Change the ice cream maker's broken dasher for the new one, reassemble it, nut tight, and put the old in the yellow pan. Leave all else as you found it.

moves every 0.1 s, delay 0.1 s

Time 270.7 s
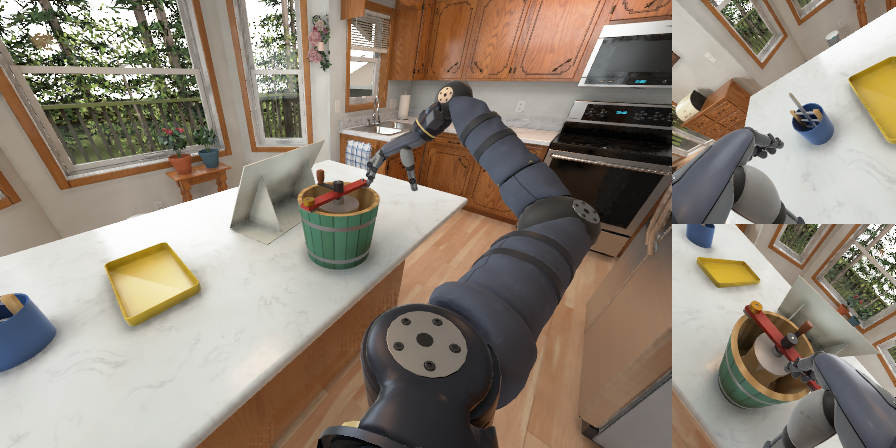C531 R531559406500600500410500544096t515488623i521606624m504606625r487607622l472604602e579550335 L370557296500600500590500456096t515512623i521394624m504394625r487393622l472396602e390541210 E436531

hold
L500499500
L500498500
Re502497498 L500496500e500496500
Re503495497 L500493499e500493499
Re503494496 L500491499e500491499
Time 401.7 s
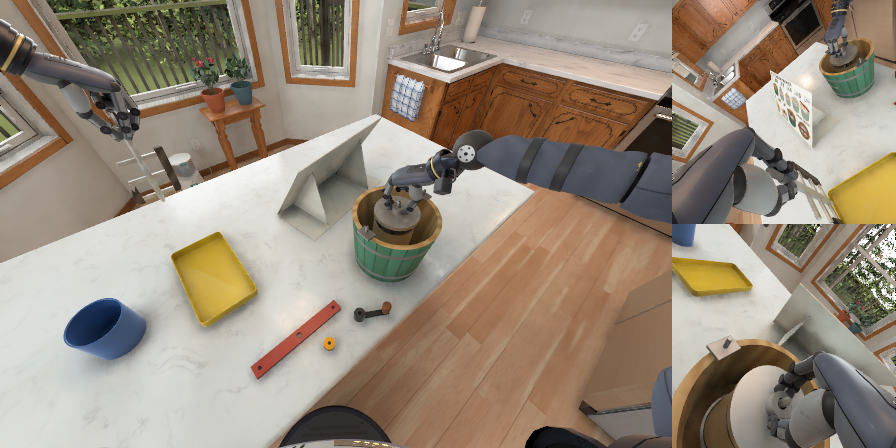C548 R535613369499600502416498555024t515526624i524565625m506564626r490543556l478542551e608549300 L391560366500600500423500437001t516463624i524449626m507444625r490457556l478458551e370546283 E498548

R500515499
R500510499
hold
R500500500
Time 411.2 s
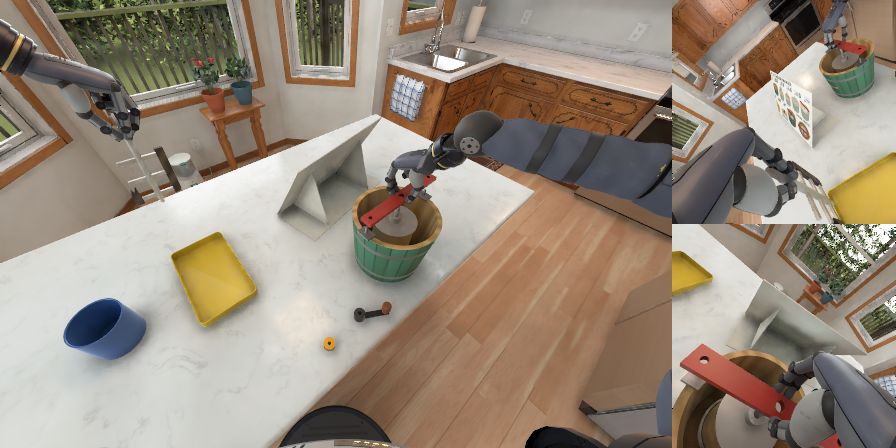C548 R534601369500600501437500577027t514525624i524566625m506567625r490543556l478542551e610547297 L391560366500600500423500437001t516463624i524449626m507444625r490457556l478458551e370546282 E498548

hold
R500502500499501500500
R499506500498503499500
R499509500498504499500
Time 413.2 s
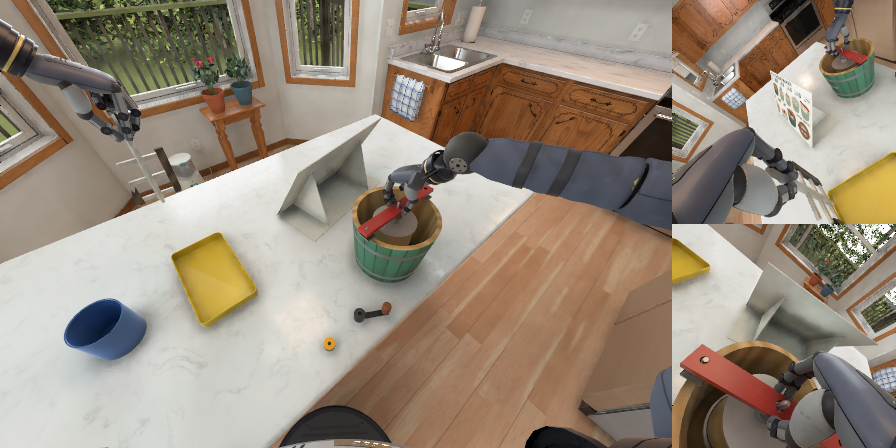C548 R534612369501600499440502580027t515525624i524567625m506567625r490543556l478542551e609551299 L391561366500600500423500437001t516462624i524449626m507444625r490457556l478458551e370546282 E498548

hold
R500503498
R500506498
R500507498
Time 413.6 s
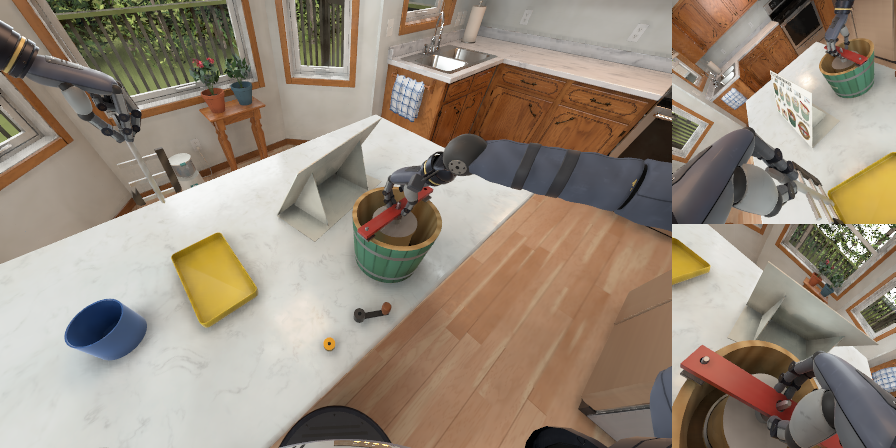C548 R534613369501600499440502580027t515525624i524567625m506567625r490543556l478542551e609551299 L391561366500600500423500437001t516462624i524449626m507444625r490457556l478458551e370546282 E498548

R500506499
Rt504514497
R499501498
hold
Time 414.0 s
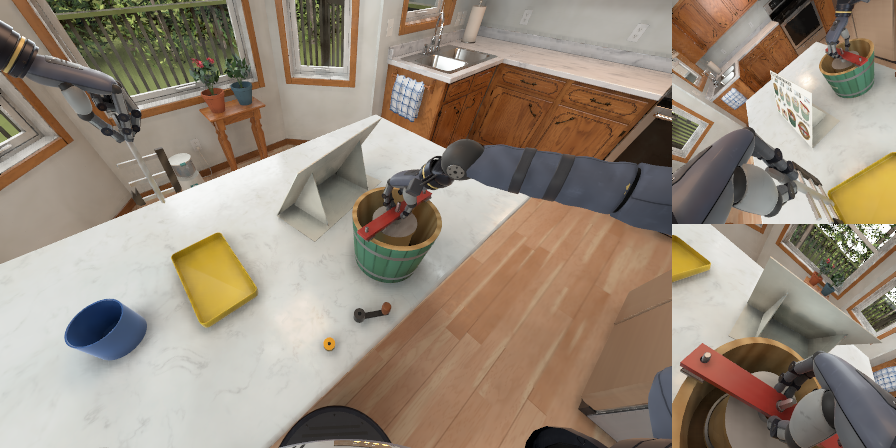C548 R534615369501600499440502580027t515525624i524567625m506567625r490543556l478542551e609552299 L391561366500600500423500437001t516462624i524449626m507444625r490457556l478458551e370546282 E498548

hold
R500500498t502508499i499496499m500496499
R500499498t500501500i500500501m500499500
R500494498t500499500i500502500m500502500
R500486498t500497500i500503500m500503500
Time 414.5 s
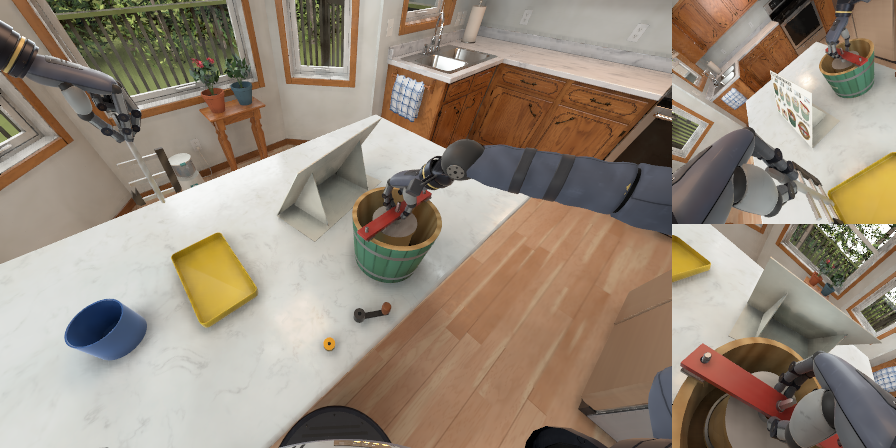C548 R534615369501600499440502580029t515524624i524568626m506568626r490543556l478542551e609552299 L391561366500600500423500437001t516462624i524449626m507444625r490457556l478458551e370546282 E498548

R500476499t500496499i500503499m500503499
R499470498500499500500t500491500i500509500m500508500r500498502l500499502
R495473492500493500500t500493500i500508500m500508500r500499504
R490481484500487500500r500498507l501498505
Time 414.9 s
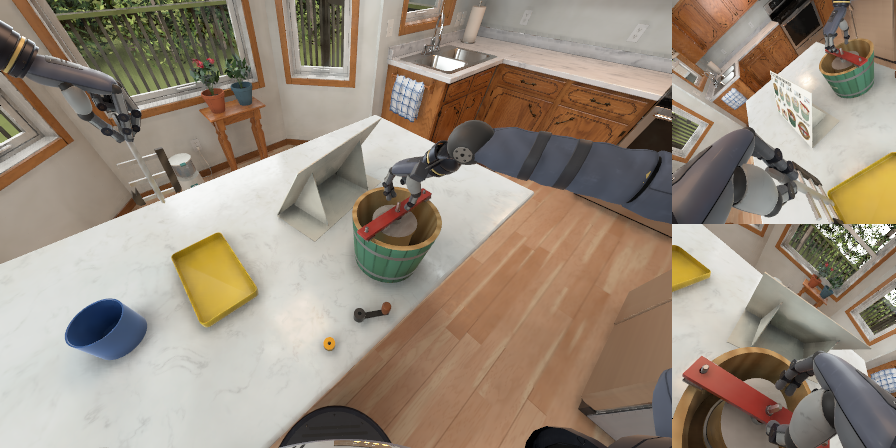C548 R534606369501600499439502579038t514520624i524572625m506573625r490543556l478542552e609549299 L391561366500600500423500437001t516462624i524449626m507444625r490457556l478458551e370546282 E498548

R486491479500483500500l501499503 Lt500486495
R485498477500481500500r500500504e502499498
R485504475499481500500r500500502l500500502e501501499
R485506476499481500500r500500502e498504502
